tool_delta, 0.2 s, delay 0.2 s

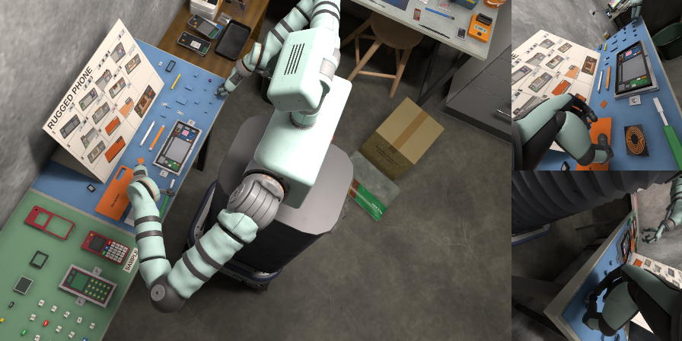R 136 1488 910, -42 85 31, -47 9 -88, 5, tips 15 26 90, 15 50 92, 6 36 60. L -106 1434 510, 1 100 0, 30 0 -95, 14, tips 14 -21 91, 14 -58 92, 5 -36 62. Base. Camera 2297, 16 92 37, 98 -17 0

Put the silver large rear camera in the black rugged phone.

R483517479491506479495t501503499i500497499m500500498 L500500500500500500499t500500500i500500500m500500499 B500500500
